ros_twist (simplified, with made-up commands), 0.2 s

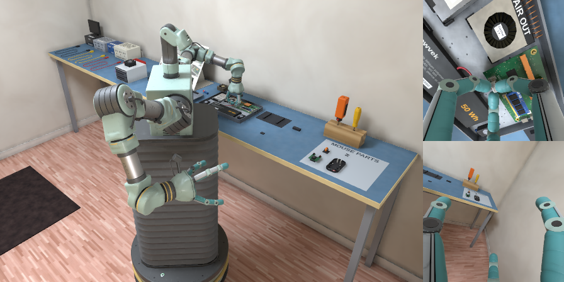R 177 -485 1100, 88 47 -8, 47 -88 -4, 142, tips 0 -82 147, 71 41 147, -71 41 147. L 347 528 850, -1 3 -100, 70 72 1, 10, tips 0 12 133, 11 -7 133, -12 -7 134. Base. Camera 137 -1358 1788, 3 84 -53, 100 -4 -1

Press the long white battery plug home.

right_twist: {linear: {x: 0.000, y: -0.002, z: -0.001}, angular: {x: 0.00, y: 0.00, z: 0.00}}
right_gripper: {position: 0.142}
right_thumb: {thumb_x: 0.000, thumb_y: 0.000, thumb_z: 0.000}
right_index: {index_x: 0.000, index_y: 0.000, index_z: 0.000}
right_middle: {middle_x: 0.000, middle_y: 0.000, middle_z: 0.000}
left_twist: {linear: {x: -0.004, y: 0.000, z: -0.011}, angular: {x: 0.03, y: 0.04, z: -0.05}}
left_gripper: {position: 0.000}
left_thumb: {thumb_x: 0.000, thumb_y: 0.000, thumb_z: 0.000}
left_index: {index_x: 0.000, index_y: 0.000, index_z: 0.000}
left_middle: {middle_x: 0.000, middle_y: 0.000, middle_z: 0.000}
cmd_vel: {linear: {x: 0.000, y: 0.000}, angular: {z: 0.00}}
